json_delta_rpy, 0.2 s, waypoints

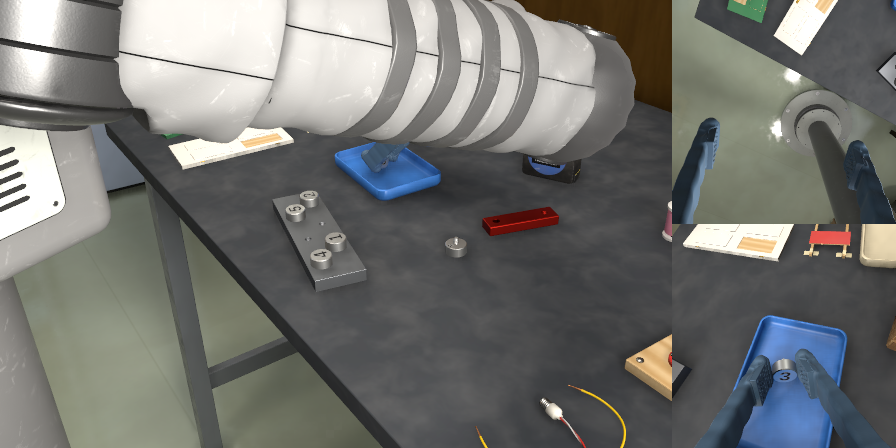R 619 29 831, -2 68 -73, 100 3 0, 24. L 371 309 1114, 0 0 -100, 0 -100 0, 124. Camera -122 -567 1288, 63 59 -51, 66 -75 -6

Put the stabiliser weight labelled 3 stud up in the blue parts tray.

{"right": {"position": {"x": 0.4, "y": -2.7, "z": -6.0}, "rotation": {"roll": -0.1, "pitch": -0.6, "yaw": 0.1}, "grip": 0.19}, "left": {"position": {"x": 0.3, "y": -1.0, "z": -0.1}}}
